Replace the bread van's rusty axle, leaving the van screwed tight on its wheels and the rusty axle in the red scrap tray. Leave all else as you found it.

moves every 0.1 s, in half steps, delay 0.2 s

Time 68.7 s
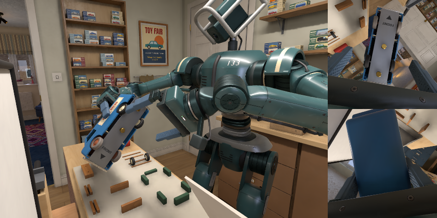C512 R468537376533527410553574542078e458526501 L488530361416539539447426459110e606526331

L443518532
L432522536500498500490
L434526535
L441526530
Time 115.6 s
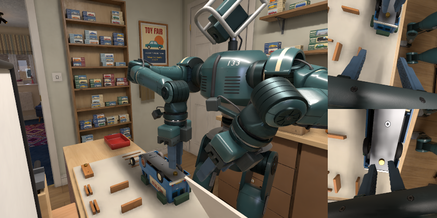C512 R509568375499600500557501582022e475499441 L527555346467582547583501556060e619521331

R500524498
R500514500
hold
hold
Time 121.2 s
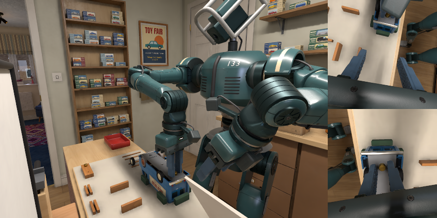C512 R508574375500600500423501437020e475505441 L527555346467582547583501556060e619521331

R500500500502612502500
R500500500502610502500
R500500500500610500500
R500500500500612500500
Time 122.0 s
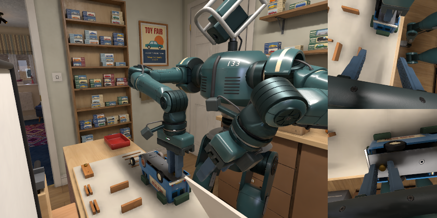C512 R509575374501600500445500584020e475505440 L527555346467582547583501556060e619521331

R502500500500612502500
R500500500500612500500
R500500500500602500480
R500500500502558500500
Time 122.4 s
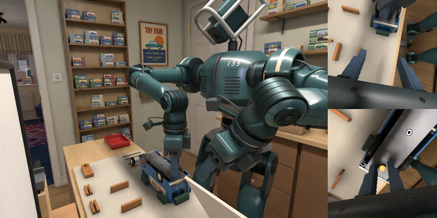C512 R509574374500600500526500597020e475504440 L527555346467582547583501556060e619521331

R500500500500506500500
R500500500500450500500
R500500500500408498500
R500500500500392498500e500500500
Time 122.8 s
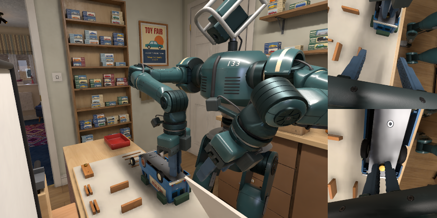C512 R509574375500600500552500586011e475504440 L527555346467582547583501556060e619521331

R500500500500388500500
R500500500500388500500
R500500500500388498500
R500500500500388498500
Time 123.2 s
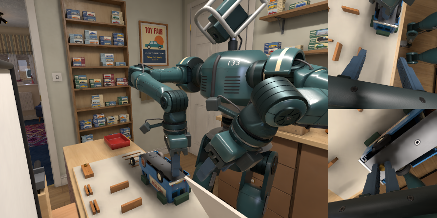C512 R509574375500600501474499597011e475504440 L527555346467582547583501556060e619521331

R500500500498388500500
R500500500498390500500
R500500500500390500500
R500500500500388500500
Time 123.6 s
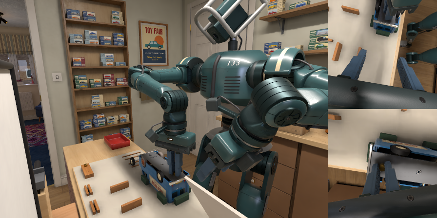C512 R509574375500600501416500554011e475505440 L527555346467582547583501556060e619521331

R500500500500388500500
R500500500500388498500
R500500500500388498500
R500500500498388498500
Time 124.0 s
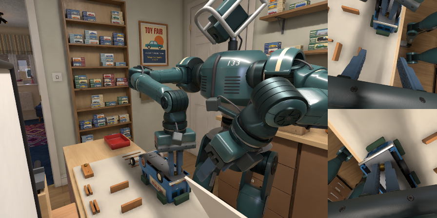C512 R509574374500600500407500464011e475505440 L527555346467582547583501556060e619521331

R500500500498388500500
R500500500500388500500
R500500500500390500500
R500500500500390500500
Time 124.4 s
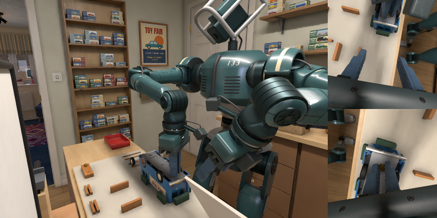C512 R509574375500600500464500407011e475506441 L527555346467582547583501556060e619521331

R500500500500388498500
R500500500500388498500
R500500500500388500500
R500500500498388500500
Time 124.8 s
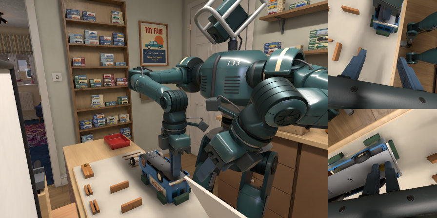C512 R509574375501600500545500411011e475507441 L527555346467582547583501556060e619521331

R500500500498388500500
R500500500500388500500
R500500500500396500500
R500500500500434500500
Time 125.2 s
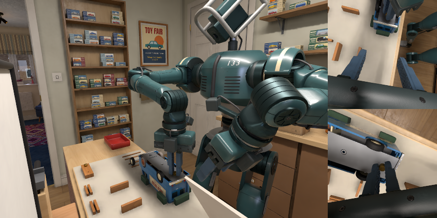C512 R509574375501600500597500474011e475507441 L527555346467582547583501556060e619521331

hold
hold
hold
R500500500500506500510
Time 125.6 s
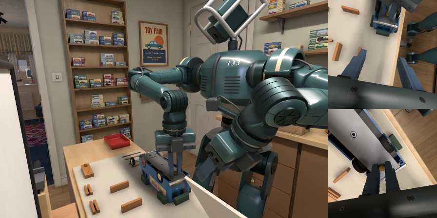C512 R509574375500600500599499513011e475507441 L527555346467582547583501556060e619521331

R500500500500518500509
R500500500500554500500e500492500
R500500500500592500500
R500500500500608500500
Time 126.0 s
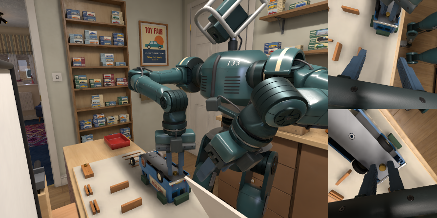C512 R509574375501600500600499502020e475507441 L527555346467582547583501556060e619521331

R500502500502610500500
R498500500502612500500
R500500500500612500500
R500500500500612502500
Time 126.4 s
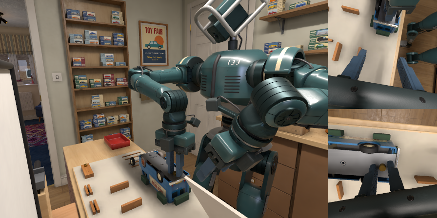C512 R509574374501600501571500430020e475506441 L527555346467582547583501556060e619520331

R500500500500612502500
R500500500500612500500
R500500500500612500500
R500500500500612500500
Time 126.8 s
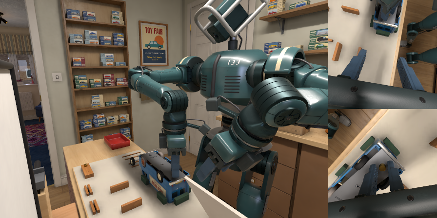C512 R509574375500600500495500400020e475506441 L527555346467582547583501556060e619520331

R500500500502610500500e503492496
R500500500502610500500
R500498500500612500500
R500500500500612500500
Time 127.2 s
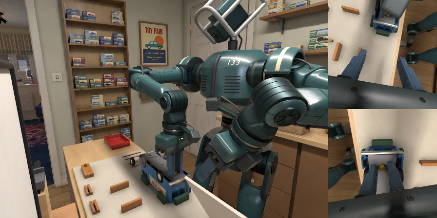C512 R508575375500600501423501437020e475506441 L527555346467582547583501556060e619520331

R500500500500612502500
R502500500502612502500
R502500500500610500500
R500500500500610500500
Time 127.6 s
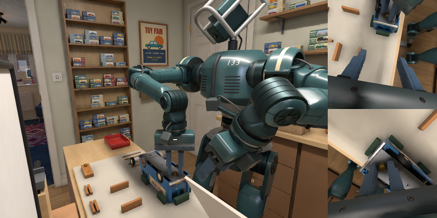C512 R509574375500600500401500516020e475505440 L527555346467582547583501556060e619521331

R498500500500612500500
R500500500502612500500
R500500500502612500500
R500500500502612502500e502490498 Le500502500
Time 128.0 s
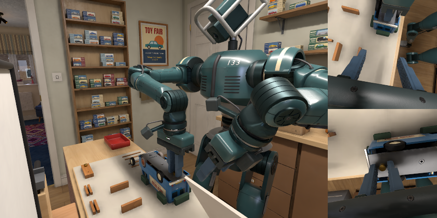C512 R509574374501600500445500584020e475505440 L527555346467582547583501556060e619521331

R500500500500612502500
R500500500500610500500
R500500500500602500480
R500500500500560500500
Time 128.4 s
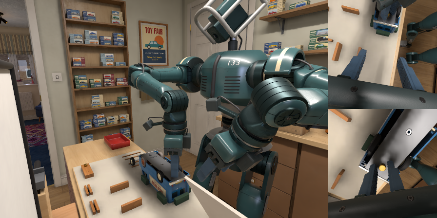C512 R509574375500600500526500597020e475503440 L527555346467582547583501556060e619521331

R500500500500506500500
R500500500500448500500
R500500500500408500500
R500500500500392500500
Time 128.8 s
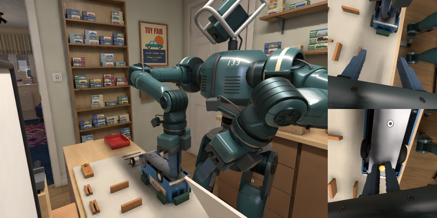C512 R509574375500600500552499585012e475503440 L527555346467582547583501556060e619521331

R500500500500388500500
R500500500500388498500
R500500500500388498500
R500500500500388500500
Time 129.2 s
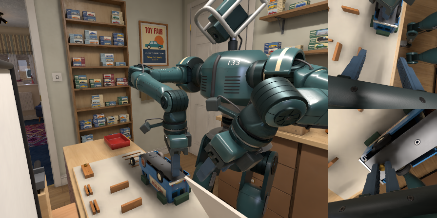C512 R509574375500600501474499597012e475504440 L527555346467582547583501556060e619521331

R500500500498388500500
R500500500498388500500
R500500500500388500500
R500500500500390498500
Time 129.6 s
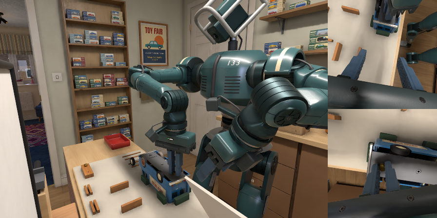C512 R509574375500600501411500545012e475505440 L527555346467582547583501556060e619521331

R500500500500388498500
R500500500500388498500
R500500500498388498500
R500500500498388498500
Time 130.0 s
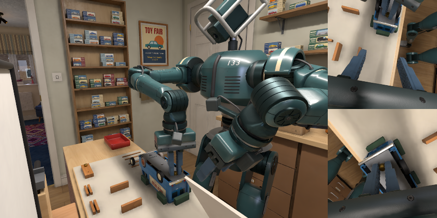C512 R509574375500600501407500464012e475505440 L527555346467582547583501556060e619521331

R500500500500388500500
R500500500500390500500
R500500500500388500500
R500500500500388500500
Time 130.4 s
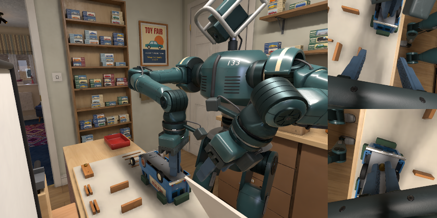C512 R509574375500600500455500411012e475506441 L527555346467582547583501556060e619521331

R500500500500388498500
R500500500500388498500
R500500500498390500500
R500500500498388500500
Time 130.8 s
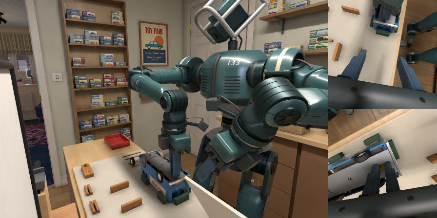C512 R509574374501600501545500411012e475507441 L527555346467582547583501556060e619521331

R500500500500388498500
R500500500500390498500
R500500500500396500500
R500500500500434500500
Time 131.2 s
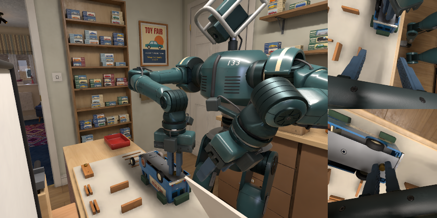C512 R509574374501600501597499474012e475507441 L527555346467582547583501556060e619521331

R500500500500476500500
hold
hold
R500500500500506500510
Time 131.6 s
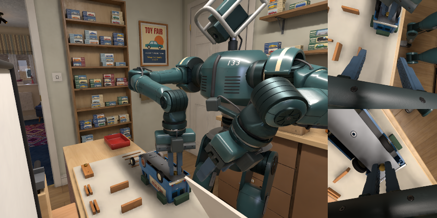C512 R509574374501600501599499514012e475507441 L527555346467582547583501556060e619521331

R500500500500520500508
R500500500500556500500e500494500
R500500500500590500500
R500500500500608500500
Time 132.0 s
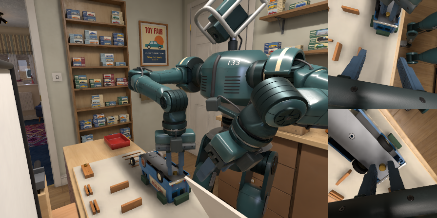C512 R509574374501600501600499502020e475507441 L527555346467582547583501556060e619521331

R500502502500612500500
R500500500500612502500
R500500500502612502500
R500500500502610500500
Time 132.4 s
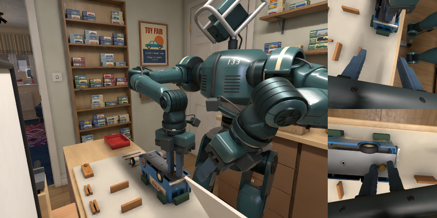C512 R509574375501600500571499429020e475506441 L527555346467582547583501556060e619520331

R500500500500612500500
R500500500500612500500e498490502
R500500500500612500500
R500498500500610500500
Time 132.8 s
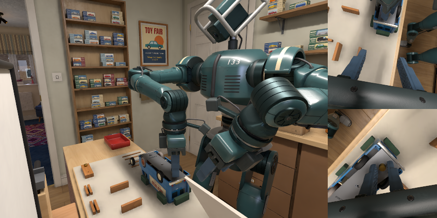C512 R509574375500600500495500400020e475506441 L527555346467582547583501556060e619520331

R500498500500612500500
R500500500500612502500
R500500500502612502500
R500500500502610500500
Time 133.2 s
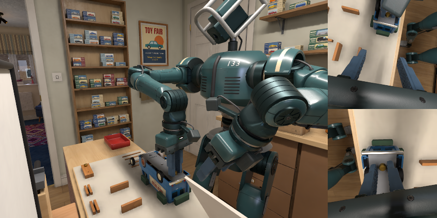C512 R509574375501600500422501437020e475505441 L527555346467582547583501556060e619521331

R498500500500610500500
R500500500500612502500
R500500500500612502500
R500500500500612500500
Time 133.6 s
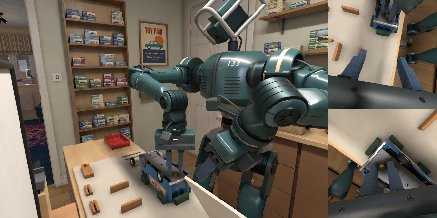C512 R508574375500600500401500515020e475505440 L527555346467582547583501556060e619521331

R500500500500612500500
R500500500502612500500
R500500500502610500500
R500500500500610500500
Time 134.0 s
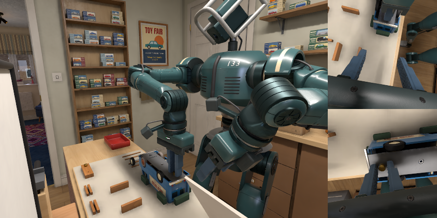C512 R508574375500600500437500578020e475504440 L527555346467582547583501556060e619521331

R500500500500612500500
R500500500500612500500
R500500500502604502480
R500500500502558500500
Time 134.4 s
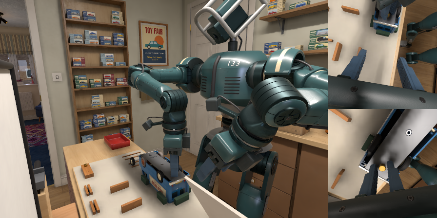C512 R508574375501600501526499597020e475504440 L527555346467582547583501556060e619521331

R500500500500506500500
R500500500498450500500
R500500500500408500500
R500500500500390500500
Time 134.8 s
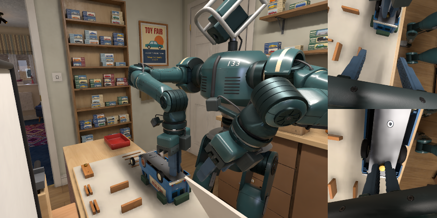C512 R509574375500600501552499585012e475503440 L527555346467582547583501556060e619521331

R500500500500388500500
R500500500500388498500
R500500500500388498500
R500500500498390500500
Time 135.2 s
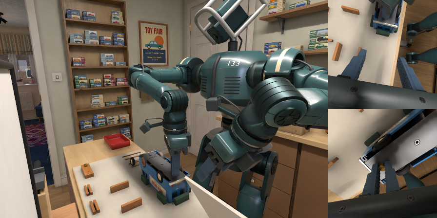C512 R509574375500600501474499597011e475504440 L527555346467582547583501556060e619521331

R500500500498390500500
R500500500500388498500
R500500500500388498500
R500500500500388500500
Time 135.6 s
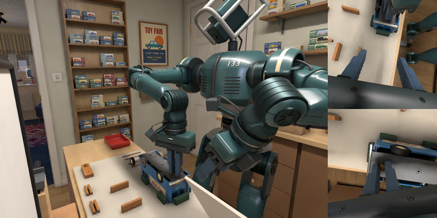C512 R509574374500600500416500555011e475505440 L527555346467582547583501556060e619521331

R500500500498388500500e498494502
R500500500498388498500
R500500500500388498500
R500500500500388500500
